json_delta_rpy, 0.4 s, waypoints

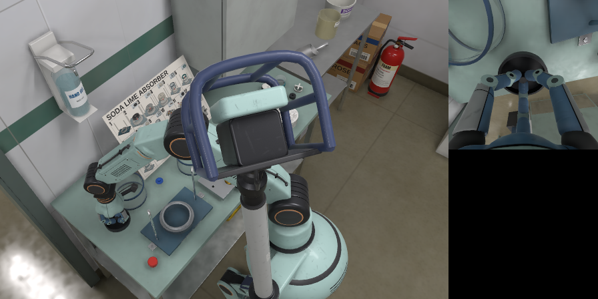R 433 303 73, 0 1 -100, -69 72 0, 8, tips 0 -12 146, 10 6 146, -11 7 146. Base. Camera -225 551 1283, 37 -47 -80, -78 -62 0

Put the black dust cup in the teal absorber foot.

{"arm": {"position": {"x": -62.8, "y": -62.0, "z": 14.0}, "rotation": {"roll": -0.3, "pitch": 0.1, "yaw": -6.2}, "grip": 0.00, "thumb": {"thumb_x": 0.0, "thumb_y": 13.5, "thumb_z": -7.5}, "index": {"index_x": -16.0, "index_y": -9.5, "index_z": -10.0}, "middle": {"middle_x": 16.9, "middle_y": -10.6, "middle_z": -11.0}}, "base": {"forward": -0.4, "left": -0.1, "turn_left": 0.0}}
